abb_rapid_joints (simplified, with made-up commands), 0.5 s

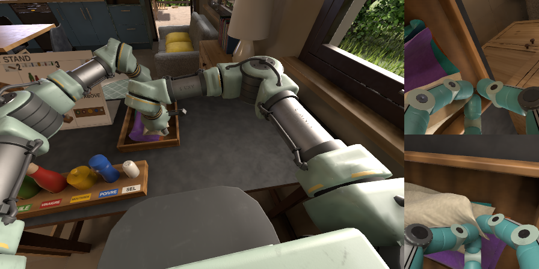R joints 95 3 -96 95 -143 101 91, 539 77 56, 44 2 -90, -79 48 -38, 0, tips 0 0 138, 10 8 148, -7 6 146. L joints 89 20 -81 61 -133 77 25, 760 118 106, 56 -16 -81, 83 10 55, 5, tips 0 15 147, 8 -3 146, -8 -3 146. Torso joints 244. Base. Head -10 48. Camera 105 -13 477, 65 -12 -75, -17 -98 0
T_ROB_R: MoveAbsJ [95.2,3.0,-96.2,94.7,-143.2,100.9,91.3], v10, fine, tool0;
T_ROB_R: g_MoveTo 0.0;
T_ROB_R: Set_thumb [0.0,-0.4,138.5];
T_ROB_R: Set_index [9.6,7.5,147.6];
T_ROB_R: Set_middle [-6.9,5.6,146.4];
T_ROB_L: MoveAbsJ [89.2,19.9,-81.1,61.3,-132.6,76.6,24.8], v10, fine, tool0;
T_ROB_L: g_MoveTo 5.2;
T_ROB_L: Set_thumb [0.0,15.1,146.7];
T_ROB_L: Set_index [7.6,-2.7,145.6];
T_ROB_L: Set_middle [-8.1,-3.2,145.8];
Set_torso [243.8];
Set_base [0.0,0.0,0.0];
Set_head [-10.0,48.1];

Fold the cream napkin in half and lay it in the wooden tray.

T_ROB_R: MoveAbsJ [95.3,1.8,-96.7,93.4,-142.9,101.4,90.7], v20, fine, tool0;
T_ROB_R: Set_thumb [0.0,4.8,135.5];
T_ROB_R: Set_index [3.3,1.6,144.0];
T_ROB_R: Set_middle [-3.5,2.0,144.2];
T_ROB_L: MoveAbsJ [87.8,21.2,-80.8,61.5,-132.5,75.2,24.4], v40, fine, tool0;
T_ROB_L: g_MoveTo 0.0;
T_ROB_L: Set_thumb [0.0,14.4,146.9];
T_ROB_L: Set_index [3.4,-2.5,144.1];
T_ROB_L: Set_middle [-5.0,-2.6,144.8];
Set_base [0.0,0.1,0.0];
Set_head [-10.1,48.1];
